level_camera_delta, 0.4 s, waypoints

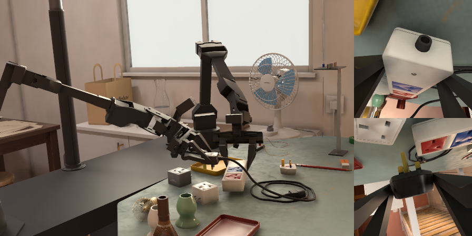R 68 310 1042, 82 53 -22, 26 1 97, 49. L 159 385 1173, -13 84 -53, 96 -3 -27, 55. Camera 424, -1 19 98, 100 6 0

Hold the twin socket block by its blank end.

R536517532500501500495 L500515500499501502495
